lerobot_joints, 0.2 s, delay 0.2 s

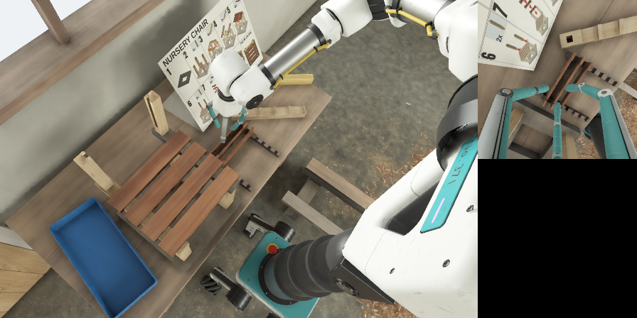R joints 56 46 -101 107 53 -65 -109, 449 -193 83, 1 1 -100, -100 0 -1, 41, tips 0 -28 199, 23 13 199, -23 13 200. Torso joints 471. Base. Camera 176 205 966, 18 -36 -92, -79 -60 8
{"j1.pos": 55.6, "j2.pos": 46.4, "j3.pos": -100.8, "j4.pos": 106.8, "j5.pos": 53.2, "j6.pos": -64.6, "j7.pos": -108.9, "grip.pos": 23, "thumb_x.pos": 0.0, "thumb_y.pos": -27.5, "thumb_z.pos": 199.3, "index_x.pos": 23.0, "index_y.pos": 13.1, "index_z.pos": 199.4, "middle_x.pos": -22.6, "middle_y.pos": 13.0, "middle_z.pos": 199.8, "t1.pos": 471.0, "forward.pos": 0.0, "left.pos": 0.0, "turn_left.pos": 0.0}

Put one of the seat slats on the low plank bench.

{"j1.pos": 64.3, "j2.pos": 46.7, "j3.pos": -97.7, "j4.pos": 120.5, "j5.pos": 62.1, "j6.pos": -77.8, "j7.pos": -102.0, "grip.pos": 38, "thumb_x.pos": 0.0, "thumb_y.pos": -39.5, "thumb_z.pos": 199.3, "index_x.pos": 34.0, "index_y.pos": 20.1, "index_z.pos": 199.4, "middle_x.pos": -34.6, "middle_y.pos": 20.0, "middle_z.pos": 199.8, "t1.pos": 470.2, "forward.pos": 0.0, "left.pos": 0.0, "turn_left.pos": 0.0}
